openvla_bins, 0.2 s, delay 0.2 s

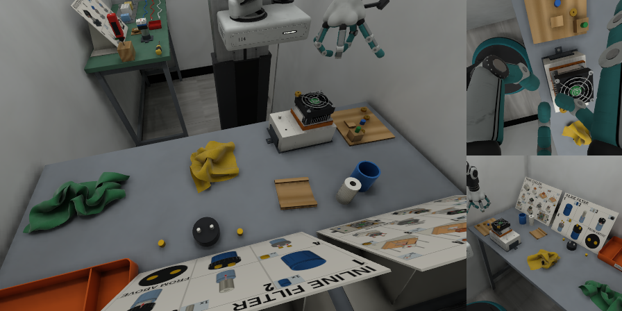R 324 -313 669, 18 69 70, -80 52 -31, 29, tips 0 -23 132, 108 -35 134, 13 18 132, -13 18 133, -113 -37 129. Base. Camera 578, -6 -64 -76

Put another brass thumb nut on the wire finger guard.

151 139 139 119 74 77 48 128 128 128 128 128 128 128 128 128 128 128 128 128 128 128 128 128 128
